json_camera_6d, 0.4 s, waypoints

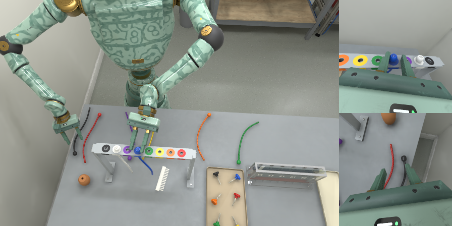R -470 131 1125, 21 84 51, -92 34 -18, 52. L -118 128 825, -25 96 -13, -96 -23 15, 30. Base. Camera 1109, 0 -51 -86
{"right": {"position": [-0.470, 0.131, 1.125], "rotation": [0.326, 0.430, -0.842, -0.923, 0.340, -0.183], "gripper": 0.052}, "left": {"position": [-0.118, 0.128, 0.825], "rotation": [-0.115, -0.160, -0.980, -0.961, -0.232, 0.150], "gripper": 0.030}, "base": [0.000, 0.000, 0.000]}

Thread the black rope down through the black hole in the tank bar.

{"right": {"position": [-0.503, 0.162, 1.129], "rotation": [0.330, 0.441, -0.835, -0.924, 0.333, -0.189], "gripper": 0.052}, "left": {"position": [-0.118, 0.127, 0.825], "rotation": [-0.115, -0.159, -0.981, -0.961, -0.233, 0.151], "gripper": 0.030}, "base": [0.000, 0.000, 0.000]}
